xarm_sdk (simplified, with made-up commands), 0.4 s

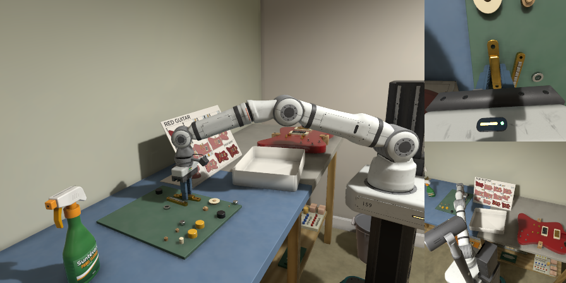R 538 -569 27, 0 0 -100, 96 28 0, 20. Base. Camera 1204 181 501, -71 -65 -26, -66 75 -5
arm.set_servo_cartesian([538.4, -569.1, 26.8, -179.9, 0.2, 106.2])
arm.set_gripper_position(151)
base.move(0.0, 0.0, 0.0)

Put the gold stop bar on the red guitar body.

arm.set_servo_cartesian([531.0, -567.4, 55.0, -179.9, 0.2, 106.2])
arm.set_gripper_position(93)
base.move(0.1, 0.0, 0.0)
